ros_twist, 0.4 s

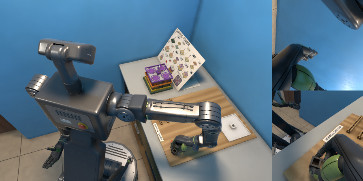R 70 -473 836, -42 26 -87, 53 85 0, 11, tips 15 28 124, 15 64 125, 7 43 73, -10 40 65, -21 39 59. L -145 284 701, -64 16 75, 77 15 62, 96, tips 15 12 123, 21 -106 124, 4 -106 125, -13 -107 122, -28 -104 102. Base. Camera -364 -386 1854, 61 19 -77, 29 -96 -1

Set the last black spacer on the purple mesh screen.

right_twist: {linear: {x: 0.001, y: 0.001, z: 0.039}, angular: {x: -0.01, y: 0.02, z: 0.00}}
right_gripper: {position: 0.000}
right_thumb: {thumb_x: 0.001, thumb_y: 0.011, thumb_z: -0.003}
right_index: {index_x: 0.002, index_y: -0.010, index_z: -0.002}
right_middle: {middle_x: 0.000, middle_y: 0.000, middle_z: -0.009}
right_ring: {ring_x: 0.000, ring_y: 0.000, ring_z: -0.007}
right_little: {little_x: 0.002, little_y: 0.001, little_z: -0.007}
left_twist: {linear: {x: 0.000, y: 0.000, z: 0.000}, angular: {x: 0.00, y: 0.00, z: 0.00}}
left_gripper: {position: 0.096}
left_thumb: {thumb_x: 0.000, thumb_y: 0.000, thumb_z: 0.000}
left_index: {index_x: 0.000, index_y: 0.000, index_z: 0.000}
left_middle: {middle_x: 0.000, middle_y: 0.000, middle_z: 0.000}
left_ring: {ring_x: 0.000, ring_y: 0.000, ring_z: 0.000}
left_little: {little_x: 0.000, little_y: 0.000, little_z: 0.000}
cmd_vel: {linear: {x: 0.000, y: 0.000}, angular: {z: 0.000}}
